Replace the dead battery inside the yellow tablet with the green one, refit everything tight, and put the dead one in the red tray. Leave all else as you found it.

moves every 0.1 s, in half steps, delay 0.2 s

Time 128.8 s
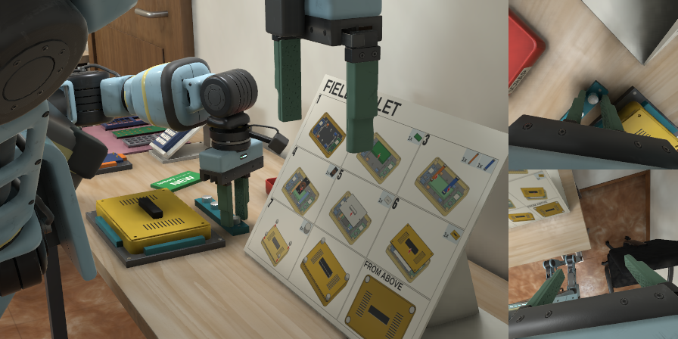C518 R513543421500600500544500410110e461512370 L488622573500600500441500419028e421577612

L459446500500520500500
L424466500500528502500e448480525
L399484498500536502500e425488532
L388496496500538500500e415498531
L392500497500538500500e417500524
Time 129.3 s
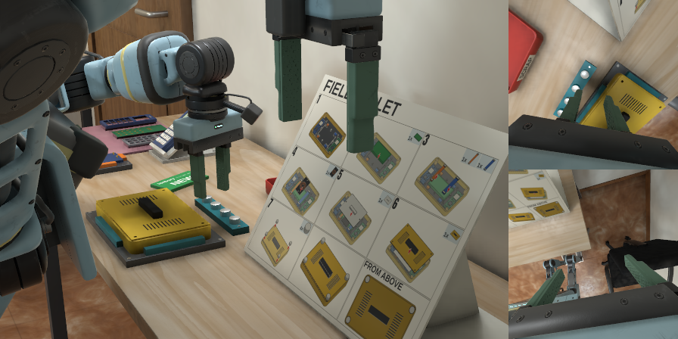C518 R513543421500600500544500410110e461512370 L473609573500600500426500433040e411571617

L411502499500534502500
L438504498499528502500
L467504498499516502500
hold
hold
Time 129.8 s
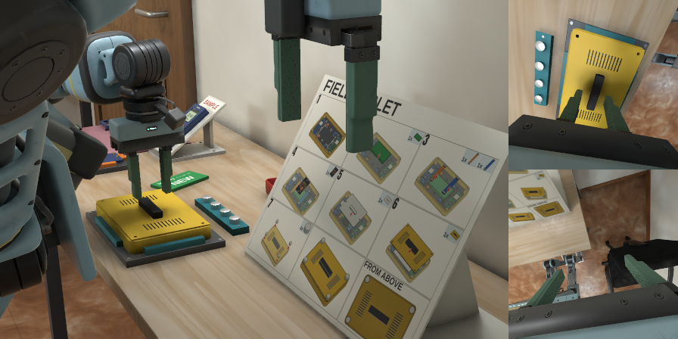C518 R513543421500600500544500410110e461512371 L454610573501600500411501455040e396571621

hold
hold
L502510501
L502520501
L500524502500502500500
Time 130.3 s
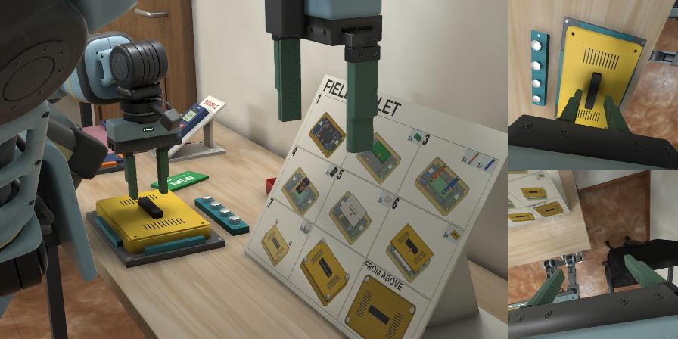C518 R513543421500600500544500410110e461512371 L453610573500600500411500455040e395572621

L500524500
L500520500
L500516500
hold
hold
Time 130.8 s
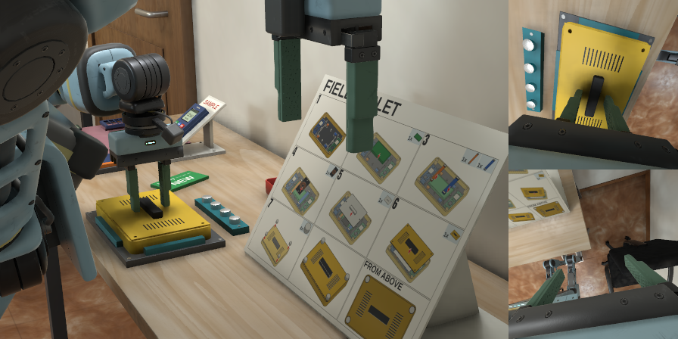C518 R513543421500600500544500410110e461512371 L453616573500600500410500456040e394574621

hold
L500500500500500500469
hold
hold
hold
hold
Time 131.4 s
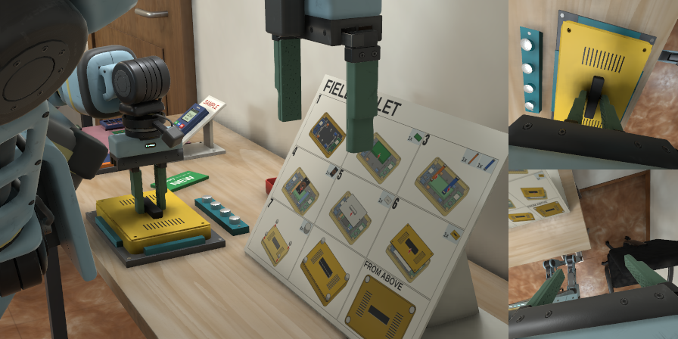C518 R513543421500600500544500410110e461512371 L453617573500600500410500456019e394575621

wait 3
L500490500
L501478496
L511468479
L523466458
L537476431e584486480
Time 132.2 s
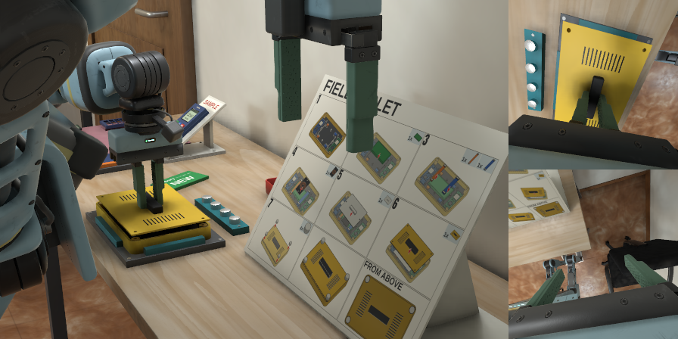C518 R513543421500600500544500410110e461512371 L454614572500600500410500456017e395574621

L545490413e603488467
L547498406e607494458
L547500404e603498451
L549498404e599496443
L549498404e594490436
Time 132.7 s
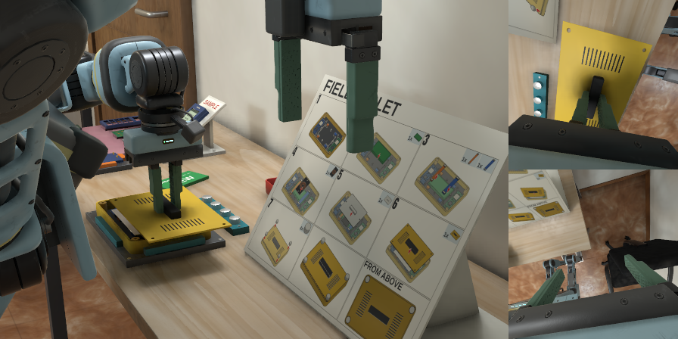C518 R513543421500600500544500410110e461512371 L464610551499600500410500456017e417571614

L547500404e583472435
L547500404e576468430
L547502406e571482425
L546508411e562496425
L536524434
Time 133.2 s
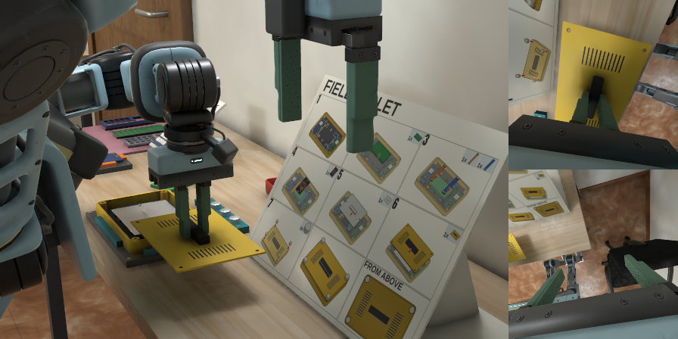C518 R513543421500600500544500410110e461512371 L477610525499600500410500456017e442566596

L521540458
L508558482
L503564495
L500552500
L498532500
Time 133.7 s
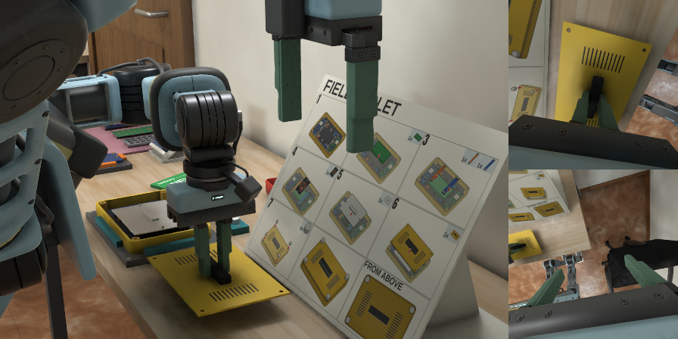C518 R513543421500600500544500410110e461512370 L483620512500600500410500456017e452570583

L498514500
hold
hold
L500500500
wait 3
L500500500500500500513
hold
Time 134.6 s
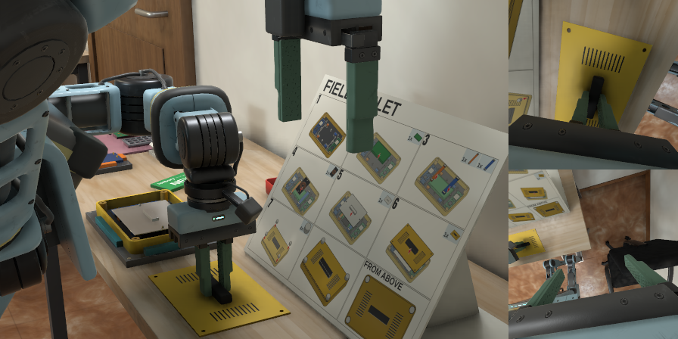C518 R513543421500600500544500410110e461512370 L483625512500600500410500456017e452574583

hold
hold
hold
L500482500
L500460502
L495444512
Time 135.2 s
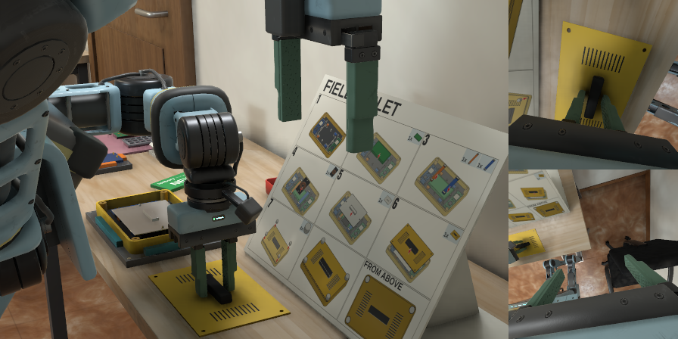C518 R513543421500600500544500410110e461512370 L483625512500600500410500456030e452574583

L488442526500500500497
L473458552
L459478578
L453494594e429496581
L451498596
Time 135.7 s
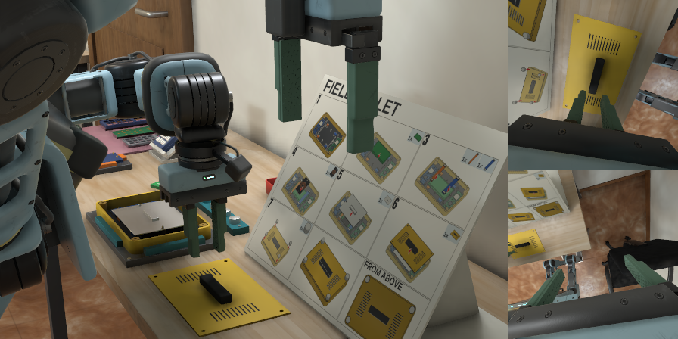C518 R513543421500600500544500410110e461512370 L479612520500600500410500456027e448568588

L451500596
L451500594
L449500597
L449500597e392500557
L451502596
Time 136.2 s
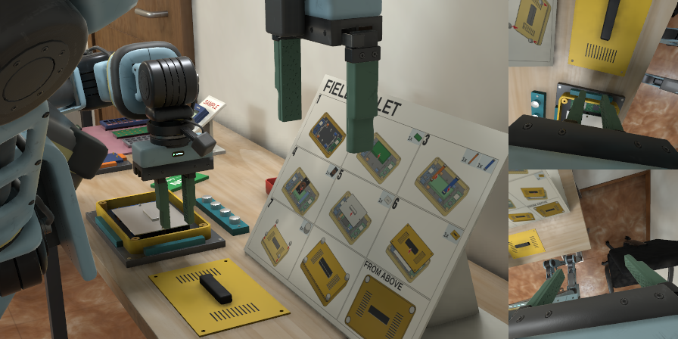C518 R513543421500600500544500410110e461512370 L465612549500600500410500456027e421570612

L452500592
L459502578
L471502558
L483502533
L495500512
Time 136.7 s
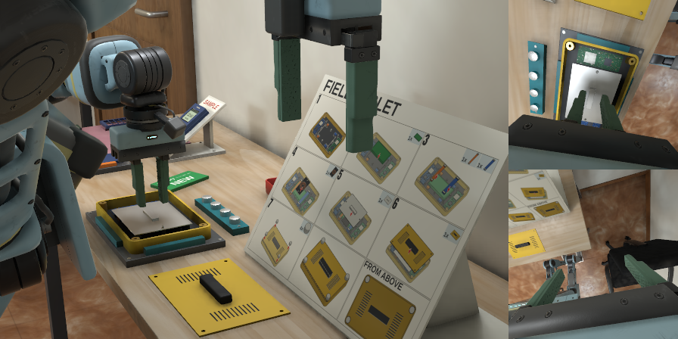C518 R513543421500600500544500410110e461512370 L454612570500600499410500456027e399570620

hold
hold
hold
hold
L500510502
L502522501
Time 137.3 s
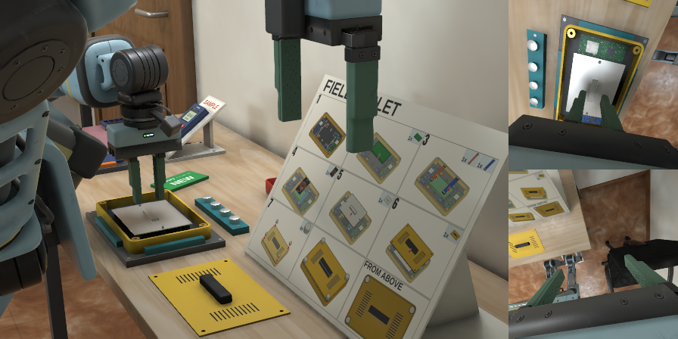C518 R513543421500600500544500410110e461512370 L453612573500600500410500456027e394570621

L500526502
L500524500
L500518500
L500514500
L500508500
